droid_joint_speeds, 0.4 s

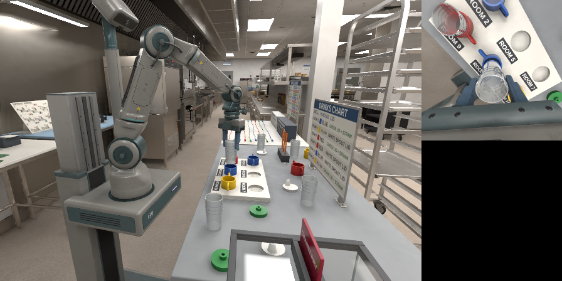R joints -19 14 23 113 -6 55 -18, 390 273 154, -1 0 -100, 90 -45 -1, 52. Torso joints 499. Base. Camera 537 -639 422, -25 93 -26, 97 25 0

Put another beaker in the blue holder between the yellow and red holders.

[-0.01, 0.05, -0.01, 0.04, -0.03, -0.08, 0.03, 0.56, 0.000, 0.000, 0.000, 0.000]
